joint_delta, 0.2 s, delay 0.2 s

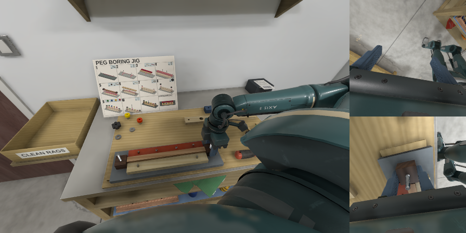R joints 74 93 -95 136 -105 75 -18, 268 -348 54, 0 0 -100, -89 45 0, 39. L joints 48 114 -33 108 110 -100 4, 271 514 289, 0 0 -100, 0 -100 0, 110. Torso joints 432. Base. Head -36 42. Camera 97 -49 507, 60 -44 -67, -59 -81 0

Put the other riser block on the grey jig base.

R499499499499498498500515 B500500500
